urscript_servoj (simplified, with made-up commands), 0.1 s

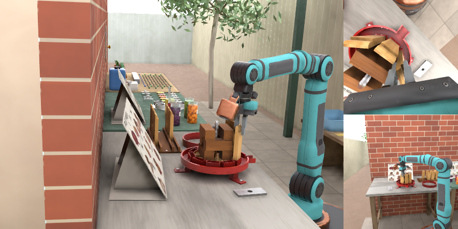R joints -30 -1 95 0 86 -19, 564 294 177, 0 0 -100, -76 65 0, 15. Camera 1168 1720 594, -22 -95 -23, -98 22 4
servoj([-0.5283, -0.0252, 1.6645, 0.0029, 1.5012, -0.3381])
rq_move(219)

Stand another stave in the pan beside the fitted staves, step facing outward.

servoj([-0.5294, -0.0261, 1.6781, 0.0042, 1.4858, -0.3372])
rq_move(255)
